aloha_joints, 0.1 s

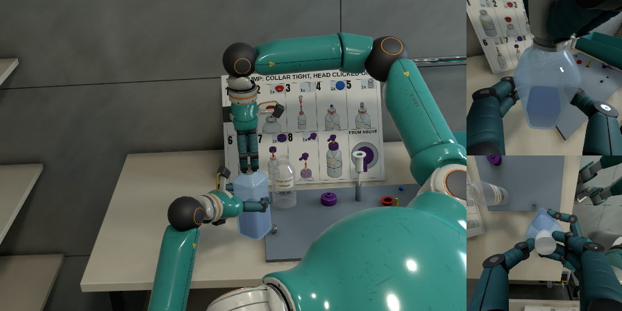R joints 150 55 -95 88 -58 92 94, 510 -83 1030, 0 -1 -100, -84 55 0, 24, tips 0 -21 145, 12 20 146, -12 21 146. L joints 66 23 -16 117 -120 69 -100, 512 -86 937, 30 -89 -34, -95 -32 1, 56, tips 0 38 145, 12 -35 146, -12 -35 146. Torso joints 355. Base. Camera -578 674 1768, 73 -48 -48, -58 -81 -7
[1.150, 0.395, -0.285, 2.039, -2.092, 1.208, -1.749, 0.44, 0.000, 0.038, 0.145, 0.012, -0.035, 0.146, -0.012, -0.035, 0.146, 2.615, 0.964, -1.667, 1.534, -1.007, 1.607, 1.647, 0.19, 0.000, -0.021, 0.145, 0.012, 0.020, 0.146, -0.012, 0.021, 0.146, 0.355, 0.000, 0.000, 0.000]

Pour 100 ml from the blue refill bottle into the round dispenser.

[1.153, 0.395, -0.284, 2.038, -2.090, 1.210, -1.748, 0.33, 0.000, 0.000, 0.131, 0.012, -0.003, 0.137, -0.012, -0.004, 0.137, 2.570, 0.967, -1.592, 1.535, -1.046, 1.645, 1.199, 0.07, 0.000, 0.000, 0.135, 0.012, 0.004, 0.140, -0.012, 0.004, 0.140, 0.355, 0.000, 0.000, 0.000]
